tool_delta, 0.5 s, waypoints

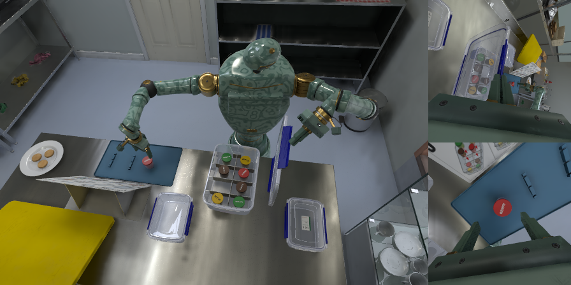R -436 1052 690, 0 100 0, -85 0 52, 85. L 246 778 534, -68 64 -35, -71 -69 13, 2. Base. Camera 1204, -5 82 57, 100 7 0

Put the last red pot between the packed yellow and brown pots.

R500508506499500500500 L501500500500500500498 B500500500
